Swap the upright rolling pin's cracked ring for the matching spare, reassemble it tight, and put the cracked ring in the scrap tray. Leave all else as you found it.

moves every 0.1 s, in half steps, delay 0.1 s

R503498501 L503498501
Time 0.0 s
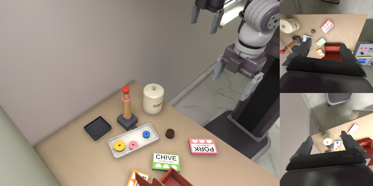C546 R568598438501600500557500418094e615494458 L571606358500600500557500418094e630515372

B503501496
B512502486
B525503471
B537504456
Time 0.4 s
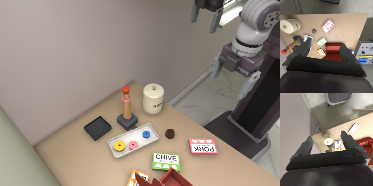C546 R567597439500600500554500416094e614494457 L568605359500600500555500417094e628515372

B548505444
B555506435
B561506428
B563506425
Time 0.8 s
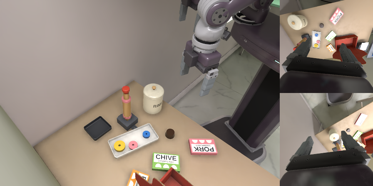C546 R554597442501600500542500409094e604494454 L544606363500600500543500410094e604515367

B565506424
B563505427
B558505432
B549505441
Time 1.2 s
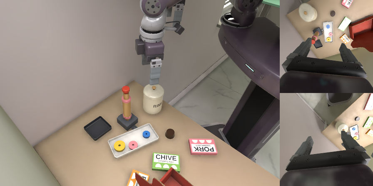C546 R537597451501600500521500402094e589494451 L511606376501600500522500403094e570515367

B540505452
B529503466
B517502480
hold
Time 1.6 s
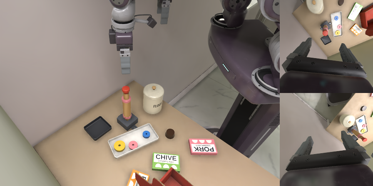C546 R527598459501600500507500400094e579494452 L490606388501600500508500400094e549514371

R504498499
hold
hold
hold
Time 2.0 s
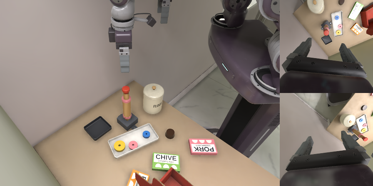C546 R528597460501600500506500400094e578494452 L489606390500600500507500400094e547514372

hold
hold
hold
L506516498500506500460
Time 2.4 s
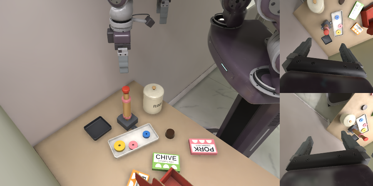C546 R527598460501600500506500400094e578494452 L489606390501600500507500400094e546515372

L505536497500514500460
L504552495500524500460
L505558497501530502489
L507562496501534502500
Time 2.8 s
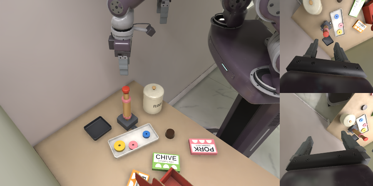C546 R527598460501600500506500400094e578494452 L489613389501600500497500400053e544517372

L509560496501534502500
L508556497500526500500
L505544497498516501500
L503526498498508501500
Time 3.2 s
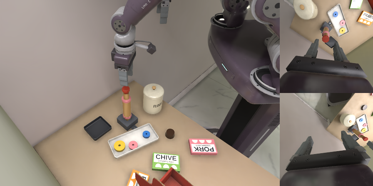C546 R527598460501600500506500400094e578494452 L490627389501600500474500404050e541523373

hold
hold
L503498498
hold
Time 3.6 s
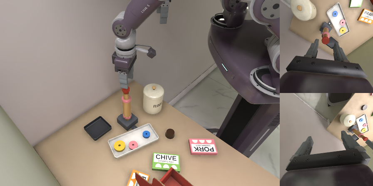C546 R527598460501600500506500400094e578494452 L490629389500600500471500404050e540525373

hold
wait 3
L503496498
hold
hold
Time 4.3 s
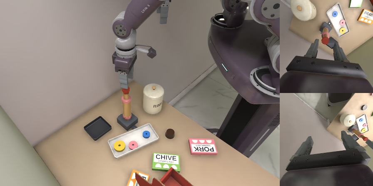C546 R527598460501600500506500400094e578494452 L491629388500600500472500404050e540524373

hold
L495506503500516500500
L488512508500532500500
L492510506500546500500
L498504501501556502500
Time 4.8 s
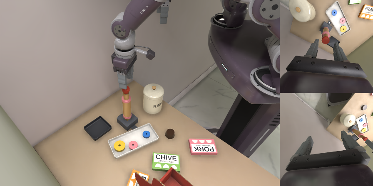C546 R527598460501600500506500400094e578494452 L489630389500600500461500408050e539526374

L502502499501576502500
L503502498500596500500
L502502499500608500500
L502502499500610500500
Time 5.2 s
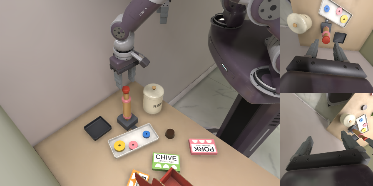C546 R527598460501600500506500400094e578494452 L489631389500600500426500433050e538527374

L502502499500610500500
L502502499500610500500
L502502499498610501500
L502502499498610501500
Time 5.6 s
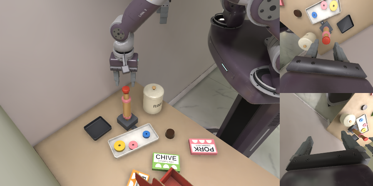C546 R527598460501600500506500400094e578494452 L489632389500600500401500516050e538527374

L503502501500610500500
L502504499500610500500
L502504499500610500500
L502502499500606500500
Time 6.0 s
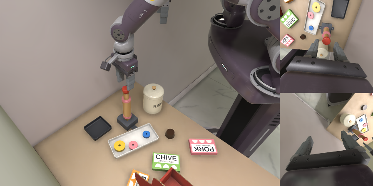C546 R527598460501600500506500400094e578494452 L489633389500600500442500582050e538528374

L502500499500588500500
L502500499501562502500
L502500499501534502500
L502498499500512500500
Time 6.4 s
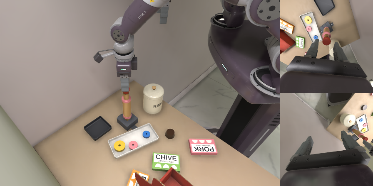C546 R527598460501600500506500400094e578494452 L489634389500600500502500600050e537529374

hold
hold
L503516498
L504534499
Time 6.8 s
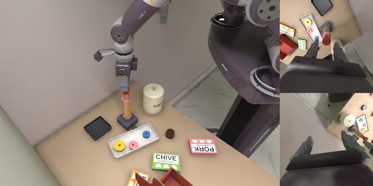C546 R527598460501600500506500400094e578494452 L489634389500600500507500600050e537529374

L504538499
L502528499
L502514499
hold
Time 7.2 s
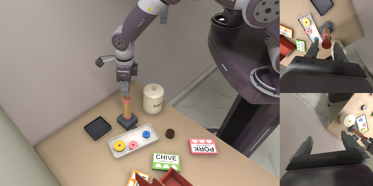C546 R527598460501600500506500400094e578494452 L489641389500600500507500600050e535533375

hold
L502498499500500500473
hold
hold
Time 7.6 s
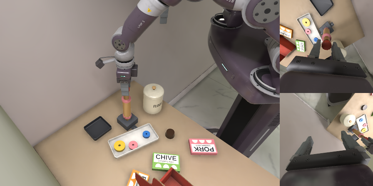C546 R527598460501600500506500400094e578494452 L489641389500600500507500600038e535533375

hold
hold
L502498499501500502492
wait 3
L502498499500478500500
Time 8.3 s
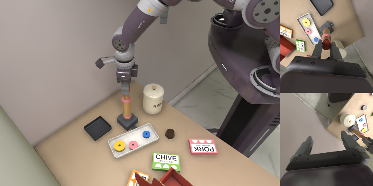C546 R527598460501600500506500400094e578494452 L489641389500600500507500600029e535533375

L502498499500454500500
L502498499501426502500
L502498499501404502500
L502498499500394500500
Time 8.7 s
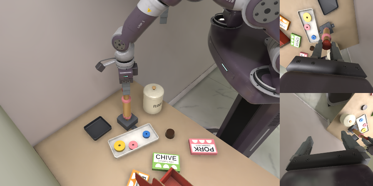C546 R527598460501600500506500400094e578494452 L489641389500600500485500599029e535533375

L500498500500392500500
L502498499501392502500
L502498499499392503500
L502498499500392500500
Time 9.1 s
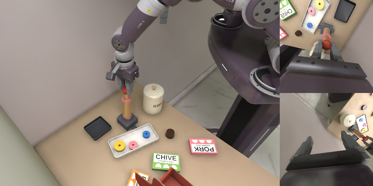C546 R527598460501600500506500400094e578494452 L489641390500600500416500554029e535533375

L499498498500392500500
L501498497500390500500
L502498499498390501500
L502498499498392501500
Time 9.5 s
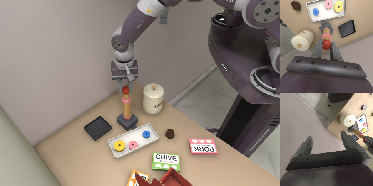C546 R527598460501600500506500400094e578494452 L489641390501600501402501478029e535534375

L502498499498392501500
L502498496498392501500
L502498496498392501500
L502498496498392501500
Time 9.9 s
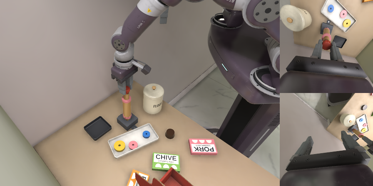C546 R527598460501600500506500400094e578494452 L489641390500600501446501416029e535534375

L503498498498392501500
L502498499498392501500
L502498499498392501500
L501498497500392500500
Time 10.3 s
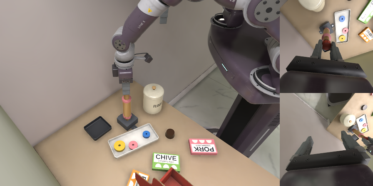C546 R527598460501600500506500400094e578494452 L489641390500600501511501401029e535533375

L502498496500392500500
L503498498500392500500
L503498498499392498500
L502498499499392498500
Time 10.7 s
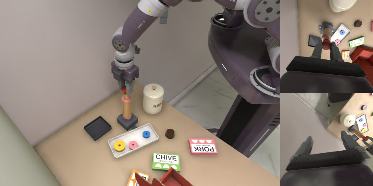C546 R527598460501600500506500400094e578494452 L489641389500600501584501445029e535533375

L502498499500390500500
L503498498500390500500
L503498498500392500500
L502498499500392500500
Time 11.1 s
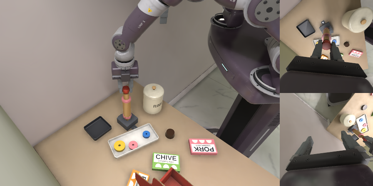C546 R527598460501600500506500400094e578494452 L489641389500600500598500521029e536533375

L502498499500396500500
L502498499500414500500
L502498499500436500500
L502498499500464500500
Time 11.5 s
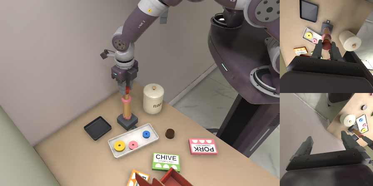C546 R527598460501600500506500400094e578494452 L489641389500600500560500580029e536533375

hold
hold
hold
L502498499500504500512
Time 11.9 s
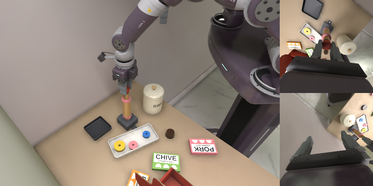C546 R527598460501600500506500400094e578494452 L489641389500600500547500588029e536534375

L502498499500510500500
L502498499500528500500
L502498499500550500500
L502498499500578500500
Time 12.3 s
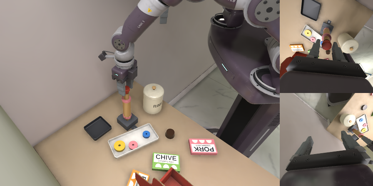C546 R527598460501600500506500400094e578494452 L489641389500600500555500584041e536534375

L502498499500600500500
L502498499500612500500
Re498502501 L502500499500616500500e494496502
L502500499500616500500
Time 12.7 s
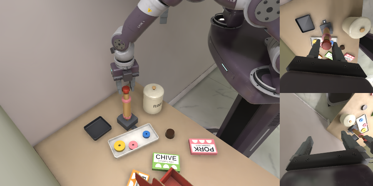C546 R527598460501600500506500400094e578494452 L489641389500600500598500522041e536534375

L502498499500616500500
L502498499500614500500
L502498499500614500500
L503498501500616500500
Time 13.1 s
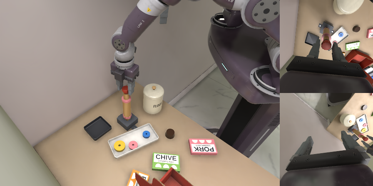C546 R527598460501600500506500400094e578494452 L489641389500600500582500442041e535533375

L502498499500616500500
L503498498500616500500
L503498498500614500500
L502498499500614500500
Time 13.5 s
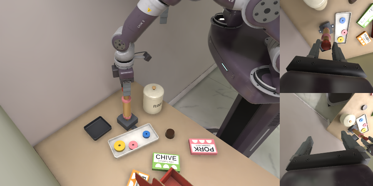C546 R527598460501600500506500400094e578494452 L489641389500600500512500401041e535533375

L502498499500616500500
L502498499500616500500
L503498501498616501500
L503498501498616501500
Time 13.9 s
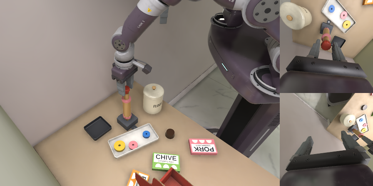C546 R527598460501600500506500400094e578494452 L489641389500600501442501418041e535533375

L502498499500614500500
L502498499500614500500
L502500499500614500500
L502498499498616501500
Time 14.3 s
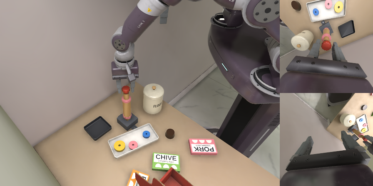C546 R527598460501600500506500400094e578494452 L489641389500600500400500498041e535533375

L502498499498616501500
L502498499500616500500
L502498499500616500500
L502498499500614500500
